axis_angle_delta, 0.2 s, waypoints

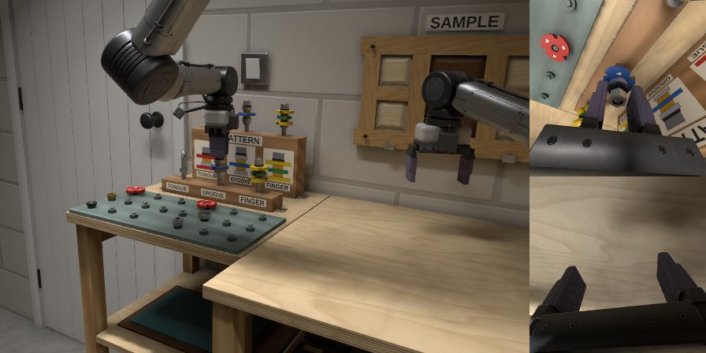R 250 -99 129, 0 0 -100, 0 -100 0, 94. L 434 385 127, 0 0 -100, 100 -2 0, 28. Base. Camera -631 189 325, 97 7 -24, 8 -100 3

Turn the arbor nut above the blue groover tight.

left position: 0.0 0.0 0.0; rotation: -0.02 0.15 -0.99 0.1; gripper: 1.1
base: 0.0 0.0 0.0
